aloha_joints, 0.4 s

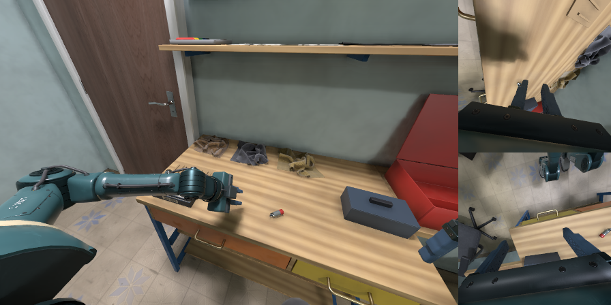R joints 98 75 -86 122 98 -99 48, 362 -316 998, 0 0 -100, 0 100 0, 110. L joints 57 57 -77 125 39 -51 -11, 468 128 876, 58 -40 -71, 81 18 56, 27. Torso joints 364. Base. Head 20 34. Camera 112 30 1310, 77 28 -56, 34 -94 0
[0.997, 0.992, -1.339, 2.174, 0.681, -0.892, -0.186, 0.25, 1.710, 1.304, -1.492, 2.131, 1.716, -1.732, 0.839, 1.00, 0.364, 0.000, 0.000, 0.000, 0.351, 0.600]

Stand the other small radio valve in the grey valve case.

[0.934, 0.843, -1.276, 2.081, 0.714, -0.911, 0.055, 0.25, 1.710, 1.304, -1.493, 2.131, 1.716, -1.731, 0.839, 1.00, 0.364, 0.000, 0.000, 0.000, 0.351, 0.600]
